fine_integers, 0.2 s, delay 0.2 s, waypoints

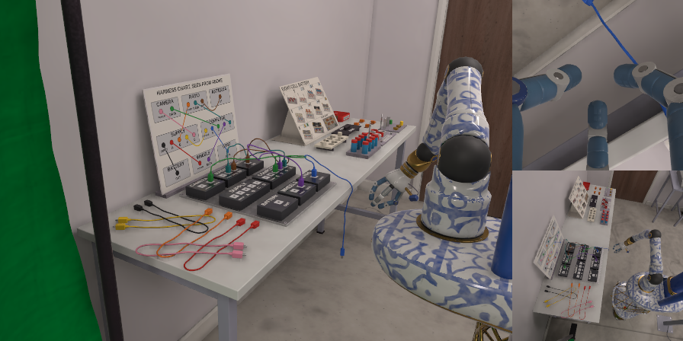R 343 -398 744, 57 17 -80, 69 44 58, 31, tips 0 -24 146, 20 12 147, -20 12 147. Base. Camera -9 1022 1375, 49 -80 -34, -85 -52 0
34329,-39837,74416,13282,22748,6411,3100,0,-2361,14640,2037,1206,14698,-2012,1157,14676,0,0,0

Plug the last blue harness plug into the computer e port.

37746,-37758,60416,14085,21941,6947,3097,0,-2388,14711,2120,1271,14665,-2009,1150,14680,-17,3,-2
